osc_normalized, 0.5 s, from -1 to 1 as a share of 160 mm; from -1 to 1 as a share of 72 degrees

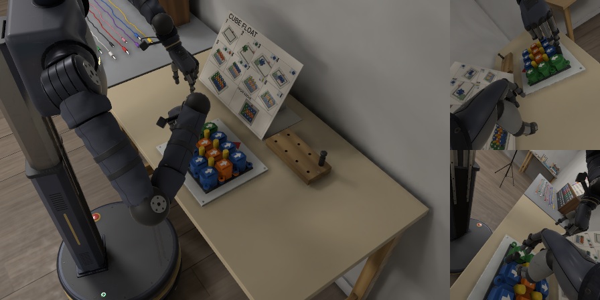R 318 -93 123, 1 0 -100, -27 96 0, 32, tips 15 24 124, 24 70 125, 6 70 125, -10 39 62, -22 39 57. L 385 139 128, 0 0 -100, -50 86 0, 41, tips 15 -8 125, 15 -85 125, 6 -43 74, -10 -40 66, -21 -39 60. Camera 187 -1048 1089, 19 65 -74, 96 -28 0

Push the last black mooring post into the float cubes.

[0.681, -0.270, 0.006, 0.003, 0.006, -0.314, 0.33, 0.000, 0.000, 0.000, 0.000, 0.000, 0.000, 0.000, 0.000, 0.000, 0.000, -0.002, 0.006, -0.002, 0.000, 0.013, 0.000, 0.000, 0.000, 0.000, 0.000, 0.000, 0.14, 0.000, 0.000, 0.000, 0.000, 0.000, 0.000, 0.000, 0.000, 0.000, 0.000, 0.000, 0.000, 0.000, 0.000, 0.000]
